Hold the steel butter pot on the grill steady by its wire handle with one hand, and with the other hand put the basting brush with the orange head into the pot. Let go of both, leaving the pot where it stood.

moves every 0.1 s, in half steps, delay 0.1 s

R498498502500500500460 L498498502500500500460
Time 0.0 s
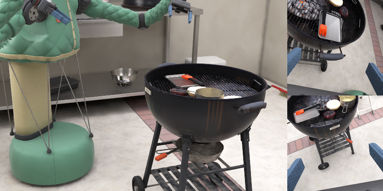C519 R424564658580560504510493401110e293619638 L555579798495562421406470483110e502605937

R506500501500500500460 L499500496500500500460
R516506499500502500460 L500504488500500498460
R538518498500504502460 L501514471502498498460
R562530496502506502472 L504522453503498495478
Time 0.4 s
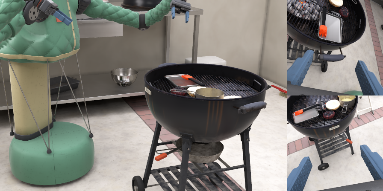C519 R429567658579561503509493401064e293616636 L555581795496562422406471482054e503606935

R580538495502508502500 L508528438505496493500
R588542495502508502500 L508534428505496493500
R588542495500508502500e516376453 L507536424505496493500
R581538497500508502500e519360454 L506532430505496493500
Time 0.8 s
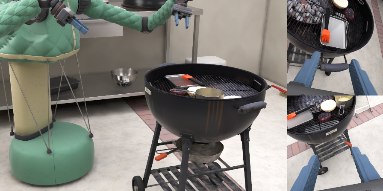C519 R448577656578562499503495400055e296597628 L558589779500565424405476479050e510610922

R573532498500508502500e530356459 L506528440505496495500
R560526498502508502500 L504524451503498495500
R548520498502506500500 L503520459501498496500
R542518497500504500500e530326487 L504516463501498496500
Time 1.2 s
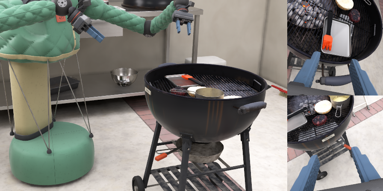C519 R462584655577564496498496400055e301567621 L559595767504567426405480476050e514613912

R542518497500504502500e547328492 L504516463503498495500
R551522500500506502500 L505520459503496495500
R559526498500506502500 L506524450503496495500
R562530498502506502500 L508528450503498495500
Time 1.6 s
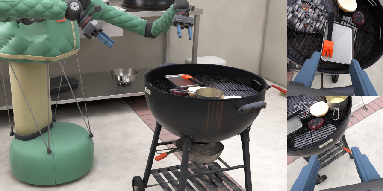C519 R473589654576565493493496400055e313534620 L560600757508569428405484474050e517615903

R570532496502506502500 L506530442503498495500
R576538495502506502500 L507534436503496493500
R580542495500508502500 L509538432505496493500
R588546495500508502500 L510542427505496493500
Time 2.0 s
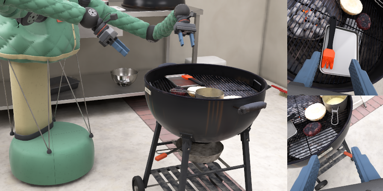C519 R491599652574567490488498401055e337519619 L563609742512571431405489472050e520618891

R590548495502508502500 L512544427505496493500
R588550491502508502500 L512546429505496493500
R587550489500510502500 L512544427505496493500
R588550491500510502500 L512546429505496493500
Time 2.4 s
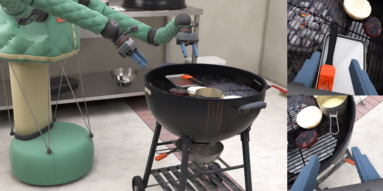C519 R511611650572569486482499402055e364517620 L566620725518573434405494469050e522622875

R584548492502508502500 L511544435503496493500
R573544490502508502500e604518517 L511538445503498493500
R558532492500506500500e586516516 L505528459503498495500
R534518494 L504514477
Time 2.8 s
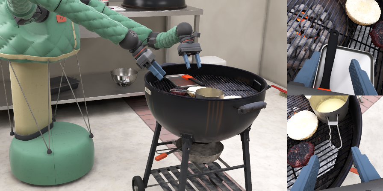C519 R528622649570570484477500403055e384520623 L568629712522575437406499467050e522624863

R516506497 L500506490500498498500
R502498500500502500500
hold
R500496500
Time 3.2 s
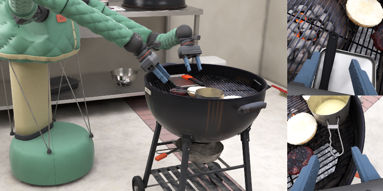C519 R530623648570570483476500403055e387521623 L568630711523574437406500466050e522624862

hold
hold
R498494502
R497492505 L499494504
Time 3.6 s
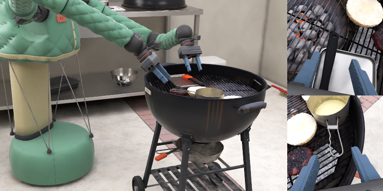C519 R530623648569570483476500403055e387521623 L568630711523574437406500466050e522624862

hold
hold
hold
R506504501 L503504493
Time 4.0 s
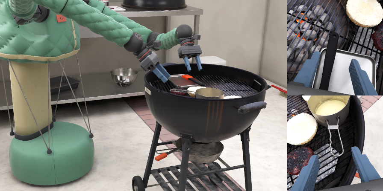C519 R530623648570570483476500403055e386521623 L568630711523574437406500466050e522624862

R518514497 L508512485
R530526495 L514524475
R539534493500502500500 L519532468498500498500
R541538493 L518536464
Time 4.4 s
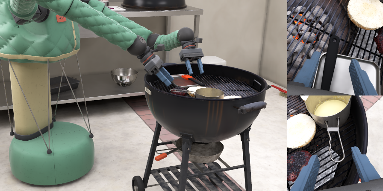C519 R536629647569570483476500403055e393524624 L572636705523574437406500466050e521626857

R537536494e562526516 L515534467
R529526493e558512521 L510526476
R524518496e555504523 L505518481
R514510500e544502519 L504510489
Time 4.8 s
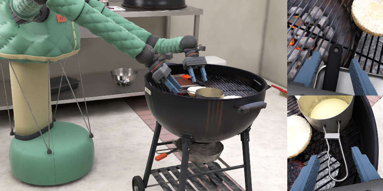C519 R544636645569570483475500403055e403526628 L574643699523574437406500466050e520628850

R506504501e533502515 L503506495
R502500500 L500500498
hold
hold
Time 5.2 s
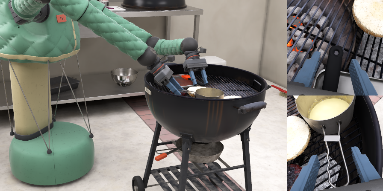C519 R545637644569570483475500403055e405526629 L575644698523574437406500466050e520628849

R498496502498500500460 L498496502500500500460
R498496502498500500460 L498496502500500500460
R498496502500500500460 L500496502500500500460
L500496502500500500471
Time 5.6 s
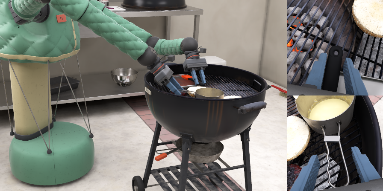C519 R545637644569570482475500403034e405526629 L575644698523574437406500466024e520628849

R498496502500500500466
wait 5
L498488502
L498476502498498500500
L500456502
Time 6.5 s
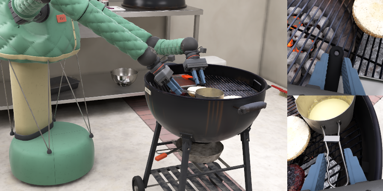C519 R545637644569570482475500403031e405526629 L575642698523574437406500466024e520627849

L502438500498498498500
L504422487495498497500
L507418470491496495500
L513426445489494494500
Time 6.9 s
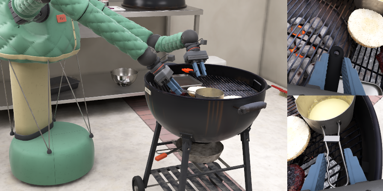C519 R545637644569570482475500403031e405526629 L576629695525571435407500464024e523622846

L518440424487492494500
L520450412487490492500
L521458409487488492500
L521462407485490492500
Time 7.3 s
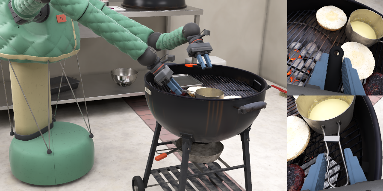C519 R545637644569570482475500403031e405526629 L580617678533564430409501458024e522617829

L519464408484490490500
L519460408486490490500
L519462410487490492500
L519462408485488492500
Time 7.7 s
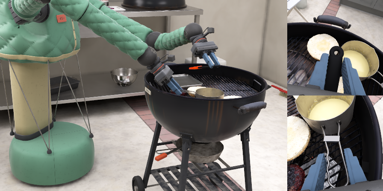C519 R545637644569570482475500403031e405525629 L585609657541554427412501452024e518611809

L519462410486488490500
L519464406486490490500
L519466406485490492500
L517480410487490492500e448436385
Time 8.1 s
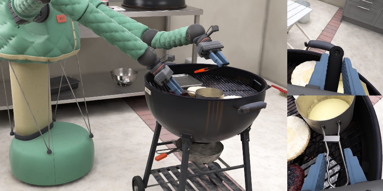C519 R545637644569570482475500403031e405525629 L589602635550543425416501445024e511603788

L516492414488490492500e447414387
L512502427491492493500e441408392
L507506444493494495500e431418394
L505504469495496497500e432438408
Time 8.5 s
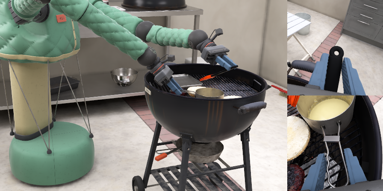C519 R545637644569570482475500403031e405525629 L593602616556534425420500440024e501586769

L500500488
L494498503
L489498510500498500500
hold
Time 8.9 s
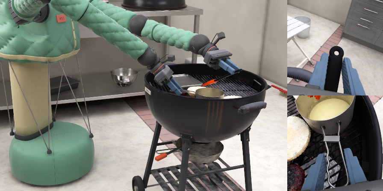C519 R545637644569570482475500403031e405525629 L594603612558533425421500439024e497582763

R499496504
L490498512
R498496502 L488504512
L488512514
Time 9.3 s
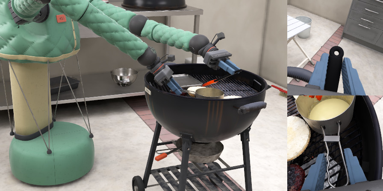C519 R545637644569570482475500403031e405525629 L594603611558533425421500439024e496582762

L489526516
L487536516
L487538516
L487536516500502502500
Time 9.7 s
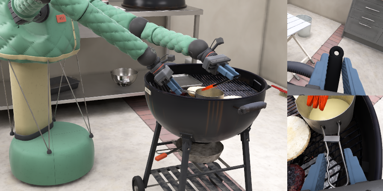C519 R545637644569570482475500403031e405525629 L593611612558533426421500438024e497587764

L487534516
L486530514502500500500
L488526514
L488520514
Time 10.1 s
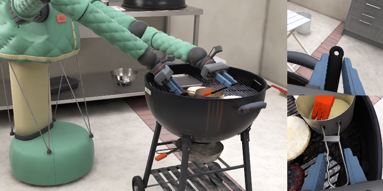C519 R545637644569570482475500403031e405525629 L593619613558534425421500439024e496591765

L490510514500500502500
L490502512
L489498510
hold
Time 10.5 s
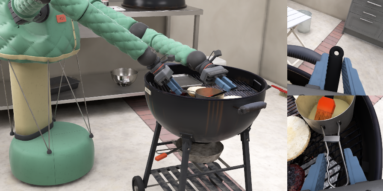C519 R545637644569570482475500403031e405525629 L592622614557534426421500439024e496592765

hold
hold
L489494510500500500526
hold
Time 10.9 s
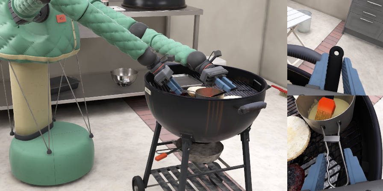C519 R545637644569570482475500403031e405525629 L592622614557534426421500439024e496592765

hold
hold
hold
hold
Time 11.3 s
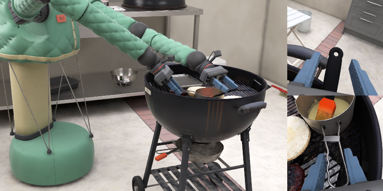C519 R545637644569570482475500403031e405525629 L592622614558534426421500439050e496592765

L490492512
L488484514
R498496502500500500524 L485472521
L476454528500500500500e532496533
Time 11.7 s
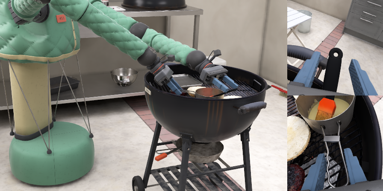C519 R545637644569570482476500403031e405525629 L592620615558534426421500439050e499594769

L470444541502500502500e545492551
L463438557505500503500e549498565
R496494503 L455444568509500507500e547502573
R490488504 L451454581512500512500e547498575
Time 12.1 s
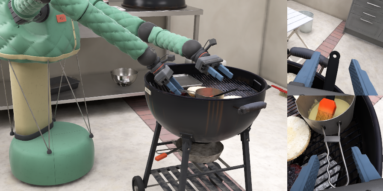C519 R545637644569570482475500403055e405525629 L585609625558537427422500438050e513594788

R479472508 L448458588516502513500
R463452510 L450462588516502513500
R449438513 L450464588516500513500
R440428518e455458497 L453470581516500513500
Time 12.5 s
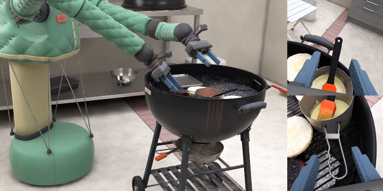C519 R539630646569570482475500403055e396519627 L575601644554550432421500438050e523592806

R434428519e449456498 L462474565514502510500
R434430517e447462499 L475482545509502507500
R442440516e454466502 L486490527505500505500
R457456511e472476503 L494494511
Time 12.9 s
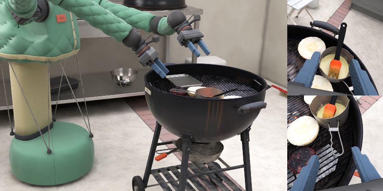C519 R525615650570570482476500403055e381510626 L568596656550559436421501438050e527590814

R477474508e492488503 L499496504
R491488506e509498503
Re515502504
hold
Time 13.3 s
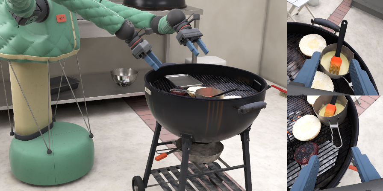C519 R520610651569570482475500403055e378508626 L567596657550559437421500438050e527590815

R498496502
hold
hold
hold
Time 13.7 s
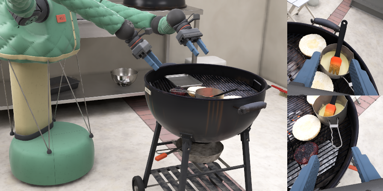C519 R520610651569570482475500403055e377508626 L567596657550559437421500438050e527590815

L501494504
L499494504
R498496502
hold
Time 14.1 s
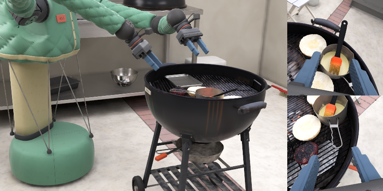C519 R520610651569570483475500403055e378508626 L567596657550559437421500438050e527590815

hold
hold
hold
hold
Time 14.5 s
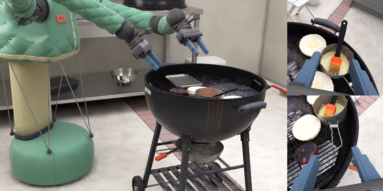C519 R520610651569570483475500403055e378508626 L567596657550559437421500438050e527590815

hold
hold
hold
hold
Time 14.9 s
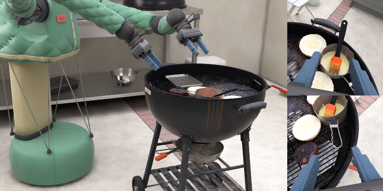C519 R520610651569570483475500403055e378508626 L567596657550559437421500438050e527590815

hold
hold
hold
hold
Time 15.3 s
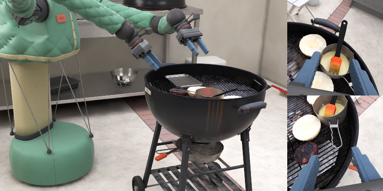C519 R520610651569570483475500403055e378508626 L567596657550559437421500438050e527590815

hold
hold
hold
hold
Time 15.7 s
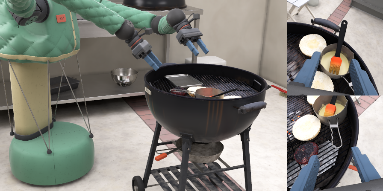C519 R520610651569570483475500403055e378508626 L567596657550559437421500438050e527590815

done
